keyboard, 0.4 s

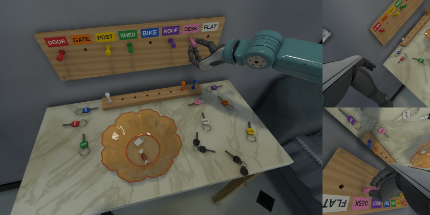R 121 266 517, -42 -12 90, -49 87 -11, 10, tips 14 32 125, 24 56 125, 6 58 126. L -467 262 178, 0 100 -1, 7 -1 -100, 96, tips 15 12 123, 21 -106 124, 4 -106 125. Base. Head -13 49. Camera 503, 0 75 66, 100 0 0

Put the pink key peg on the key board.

R> z12 thumb 1 -6 0 index 0 8 0 middle 0 6 0
